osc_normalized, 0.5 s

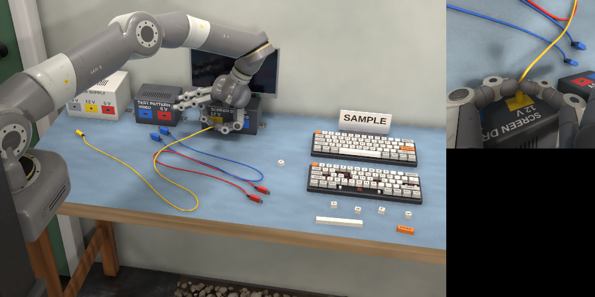R 665 -274 862, -13 42 -90, 4 91 42, 0, tips 0 -14 158, 30 123 158, 0 7 160, -30 126 155. Camera -733 -652 1822, 79 20 -58, 24 -97 0

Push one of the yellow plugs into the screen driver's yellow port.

[-0.007, -0.005, -0.001, 0.000, 0.000, -0.001, 0.44, 0.000, -0.173, 0.126, 0.000, 0.000, 0.000, 0.000, 0.228, 0.130, 0.000, 0.000, 0.000]
